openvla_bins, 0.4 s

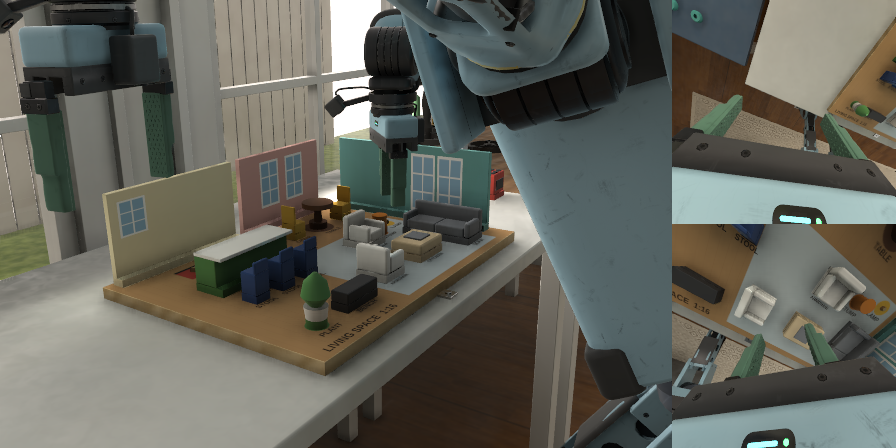R 86 -48 1024, 2 95 30, -16 -29 94, 56. L -182 -38 555, 2 96 29, 40 -28 87, 110. Base. Camera 393, -3 -95 -30

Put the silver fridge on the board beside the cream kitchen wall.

155 89 184 129 211 154 130 128 128 128 128 128 128 255 128 128 128
